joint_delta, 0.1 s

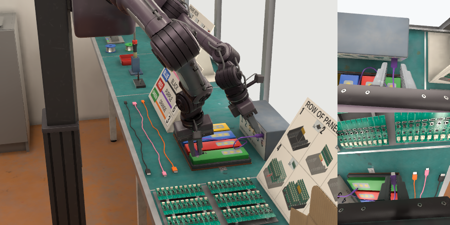R joints 47 67 -104 116 -25 -27 -156, 295 -197 101, 16 26 -95, -99 0 -16, 11. L joints 48 -2 -85 60 -38 -58 119, 518 -101 117, 48 1 -88, 2 -100 0, 28. Torso joints 886. Base. Camera -71 -1695 917, 17 90 -41, 98 -19 -1

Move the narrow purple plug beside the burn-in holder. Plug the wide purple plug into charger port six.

R500500500500501500500489 L485539554598425435536500 B500500500
